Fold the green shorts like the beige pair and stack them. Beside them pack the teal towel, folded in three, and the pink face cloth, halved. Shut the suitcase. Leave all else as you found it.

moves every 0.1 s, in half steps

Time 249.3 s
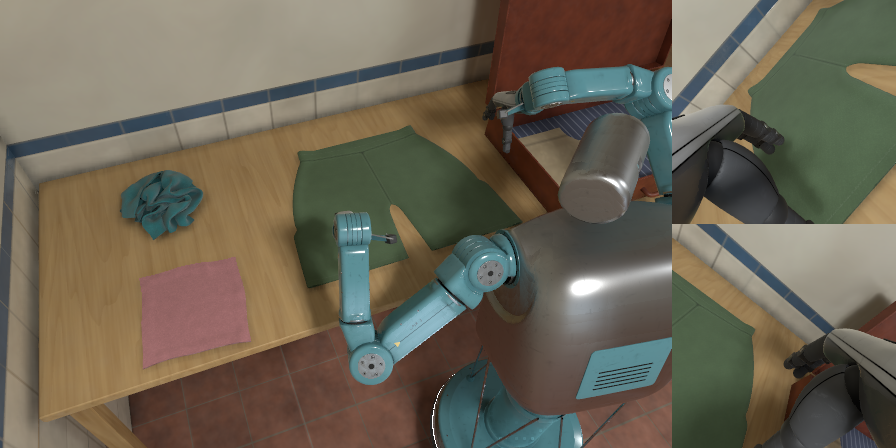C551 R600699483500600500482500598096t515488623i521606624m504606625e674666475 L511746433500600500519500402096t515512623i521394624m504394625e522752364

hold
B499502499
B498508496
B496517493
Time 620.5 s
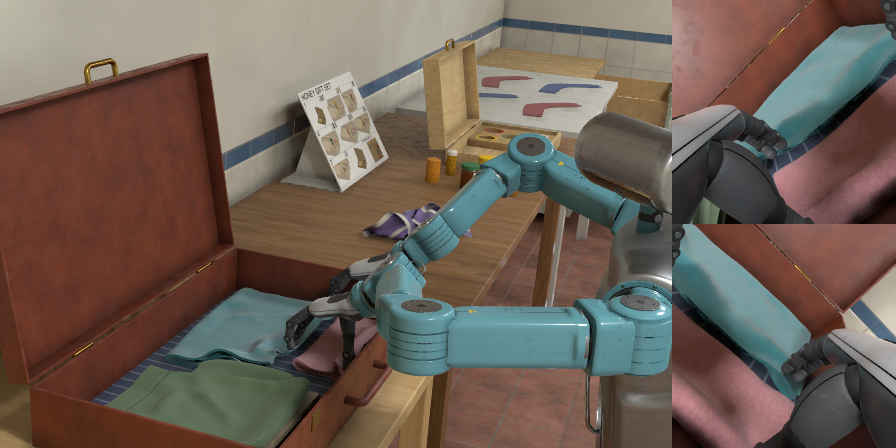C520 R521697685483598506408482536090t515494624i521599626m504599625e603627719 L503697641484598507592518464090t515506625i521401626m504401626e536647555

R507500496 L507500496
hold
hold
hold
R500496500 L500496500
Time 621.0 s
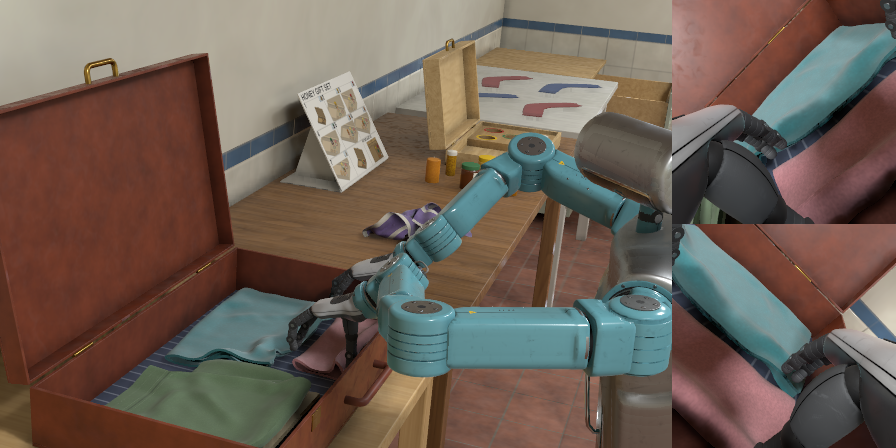C520 R521697685483598506408482536090t515494624i521599626m504599625e603627719 L504697640484598507592518464090t515506625i521401626m504401626e536647555

R500492500 L500490500
R498486501 L497486503
R494486502500500497500 L494484502499500498500
R490488504 L490488504
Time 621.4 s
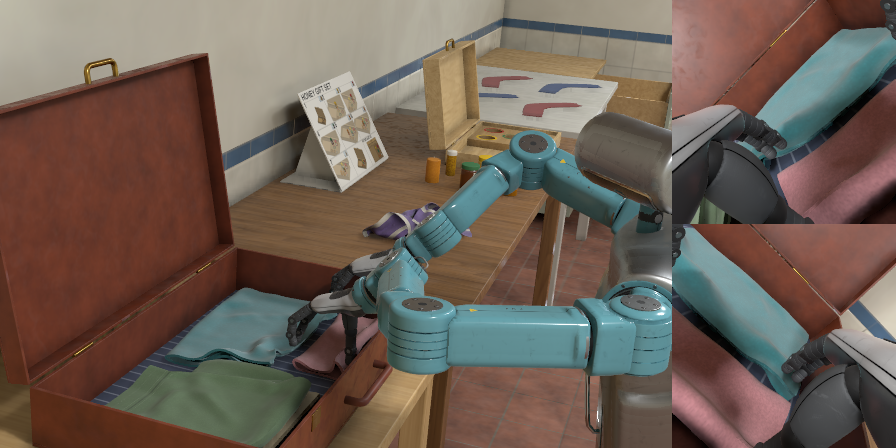C520 R521695685484599506408483536090t515494624i521599626m504599625e603625719 L504695641484599506592517464090t515506625i521401626m504401626e536646555

R488494505499500498500 L488496505499500498500
R490504504499500498500 L491506505500500497500
R494512502500500497500 L494512502500500497500
R496514501500500497500 L496516501499500498500
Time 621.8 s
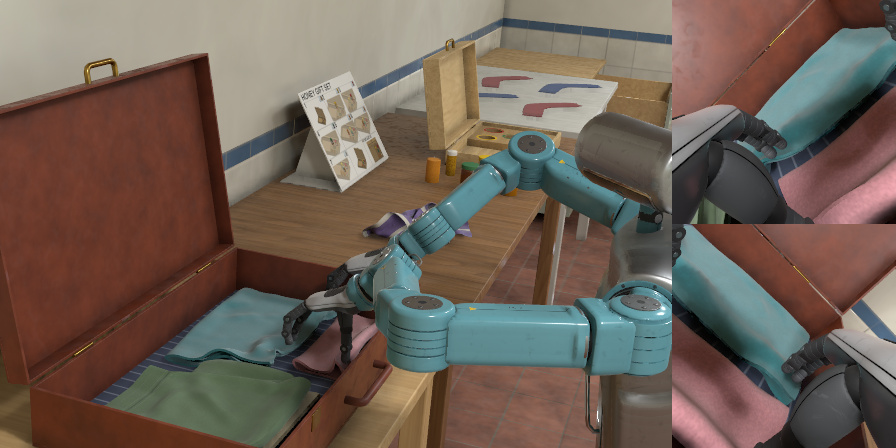C520 R519695686486599506408485536090t515494624i521599626m504599625e602626718 L502695642486599506592515464090t515506625i521401626m504401626e536646556

R498514501499500498500 L497514500499500498500
R500514500 L500510500
R500510500 L502508499
R502504499 L502506499
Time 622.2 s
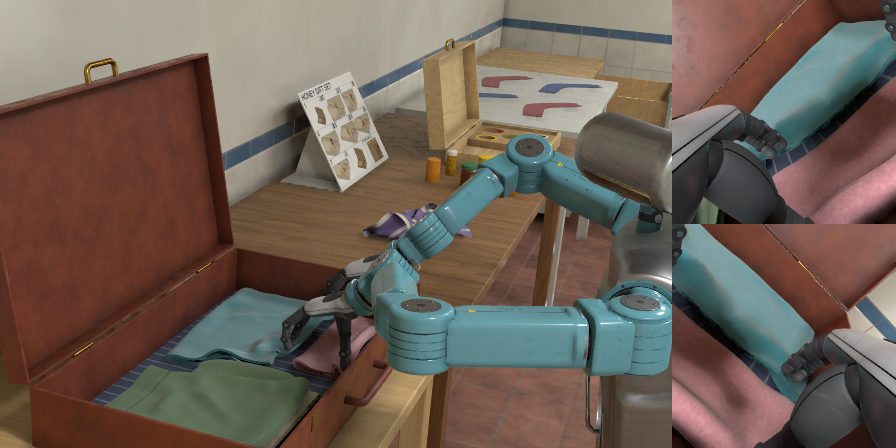C520 R519698686486599505408486536090t515494624i521599626m504599625e602627718 L502698641487599505592514464090t515506625i521401626m504401626e536647556

R504502499 L502504499499500498500
R507502499 L506502498
R507502499 L509500498
R510500496 L510500496
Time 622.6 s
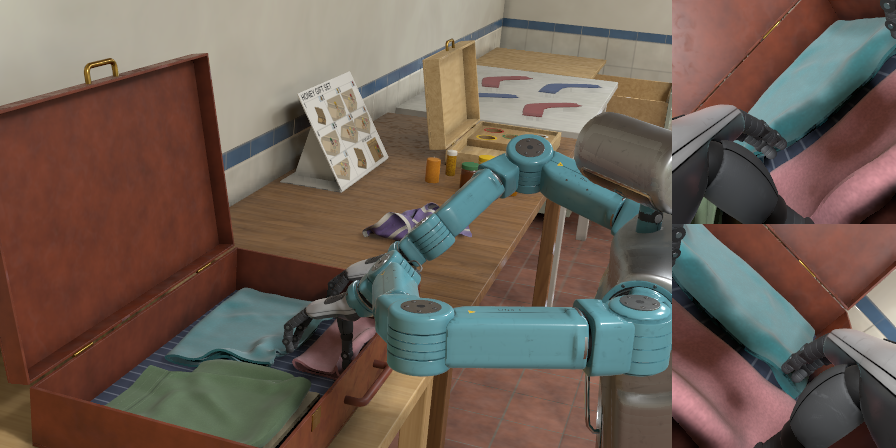C520 R520698686486599505408486536090t515494625i521599626m504599625e602627718 L503698641487599505592514464090t515506625i521401626m504401626e536647556

R512500495 L510500496e500492494
R510500496 L512500495
R510500496 L512498495
R510500496 L510500496
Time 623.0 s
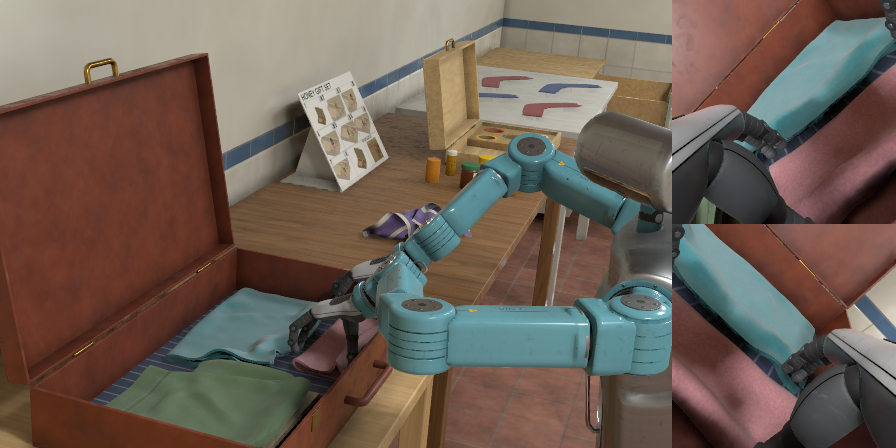C520 R522698685486599505408485536090t515494625i521599626m504599625e603627719 L505698640487599505592514464090t515506625i521401626m504401626e536646555

R509500495 L507500496
R507500496 L506500498
R504500499 L504500499
L503500500
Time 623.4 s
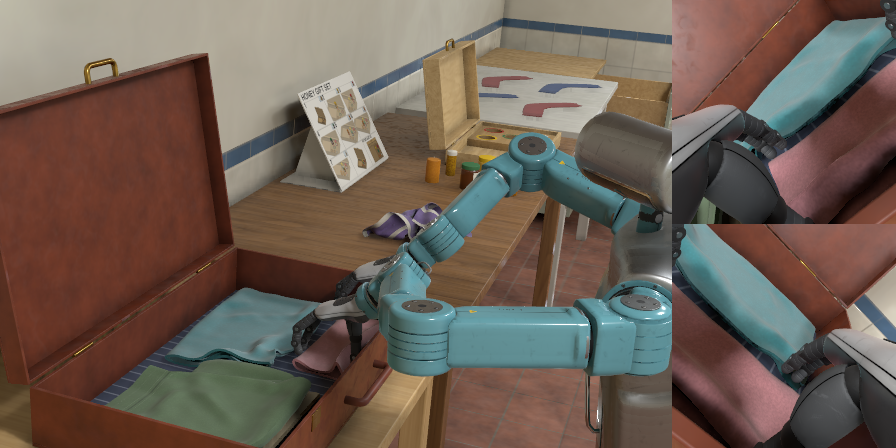C520 R524698684486599505408485536090t515494625i521599626m504599625e603627720 L507698640487599505592514464090t515506625i521401626m504401626e536646555

hold
hold
L500494503
L498488504
L495484504501500502500
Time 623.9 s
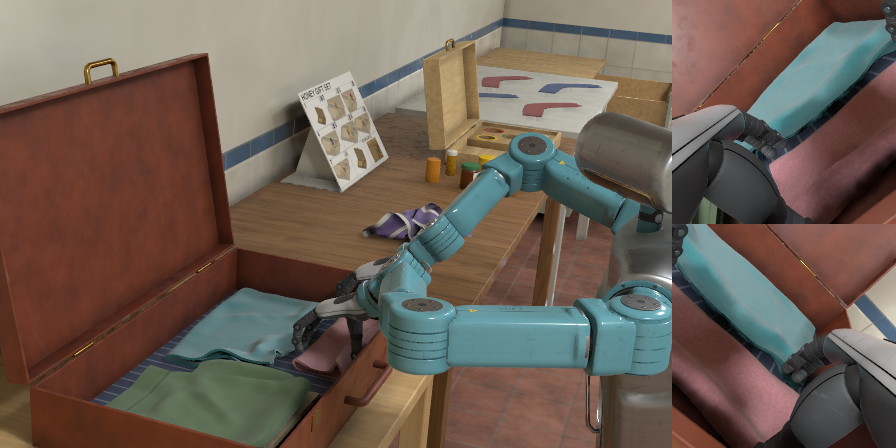C520 R524698684486599505408486536090t515494625i521599626m504599625e603627720 L507697640487599505592514464090t515506625i521401626m504401626e536646555

L491482505
L484486506501500502500
L481492509
L483502507
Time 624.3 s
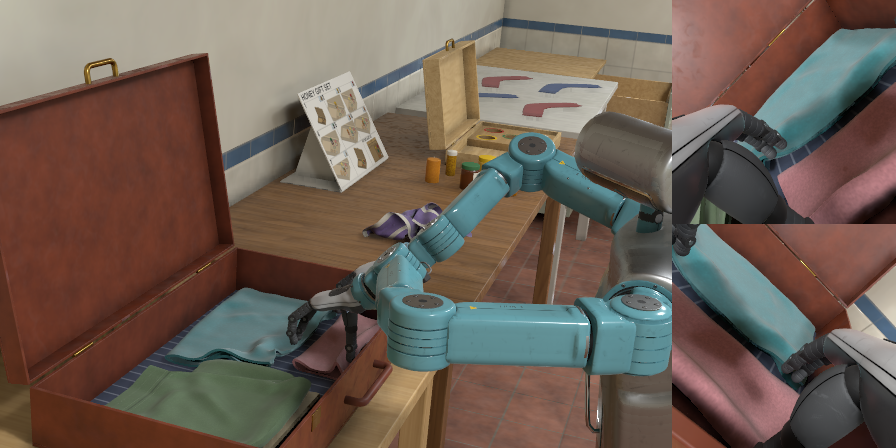C520 R524698684486599505408486536090t515494625i521599626m504599625e603627720 L504694641486599506592515464090t515506625i521401626m504401626e536645556

L488510505
L493516501
L497516500
L500512500500500503500
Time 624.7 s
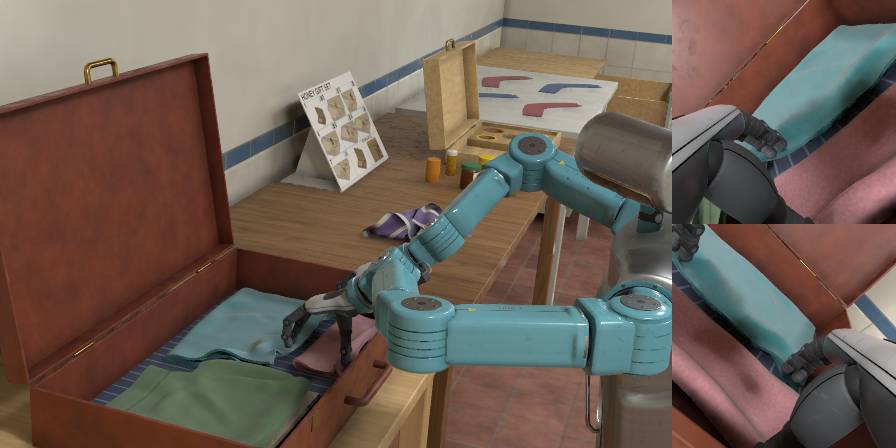C520 R524698684486599505408486536090t515494625i521599626m504599625e603627720 L502697642486599506592515464090t515506625i521401626m504401626e536647557

L500510500
L502508499
L503506497
L506502498501500502500
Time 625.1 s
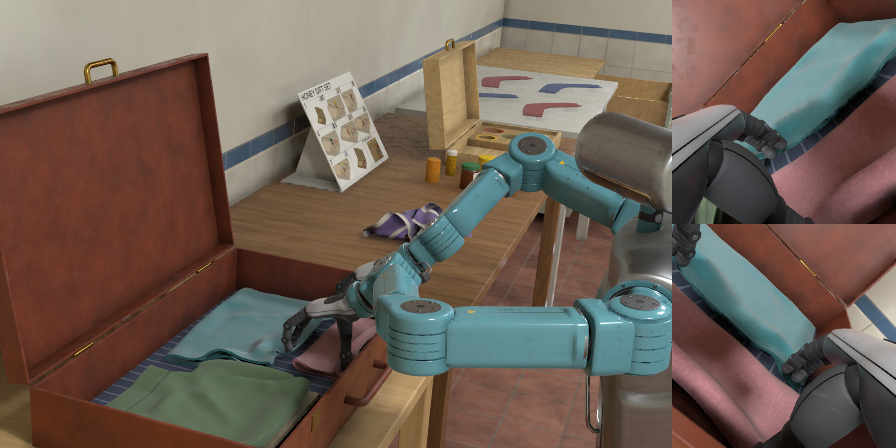C520 R524698684486599505408486536090t515494625i521599626m504599625e603627720 L502699642485599506592516464090t515506625i521401626m504401626e536648557

L509502498
L510502496
L509500495
L510500496e499492496
